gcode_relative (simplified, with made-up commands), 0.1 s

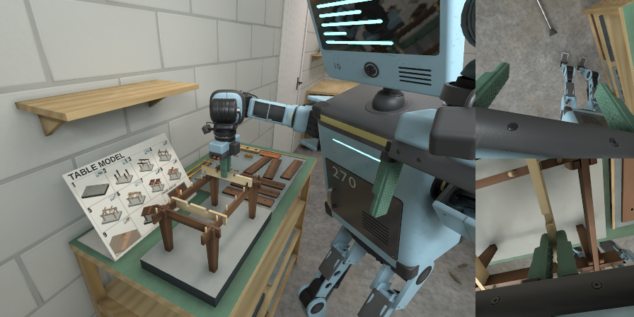R 408 -255 227, -1 1 -100, -79 -61 0, 7. L 400 318 440, 0 0 -100, 0 -100 0, 110. Base. Camera 662 416 621, -37 -83 -43, -92 40 1

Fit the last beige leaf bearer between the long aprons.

T1 G91 G1 X0.0 Y0.1 Z-1.1 A-0.5 B0.0 C0.5 S0.2
